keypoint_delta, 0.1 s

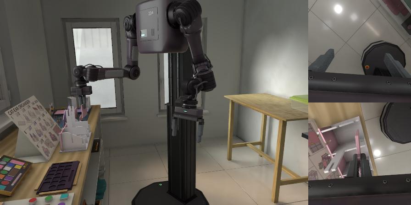R -432 310 1299, 0 100 0, 100 0 -2, 4. L 124 350 880, -11 99 -13, -76 0 65, 110. Base. Camera 1251, -1 22 97, 100 3 0

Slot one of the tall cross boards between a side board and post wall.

R502499500504500499495500499 L502500499499500501499500501 B483545556
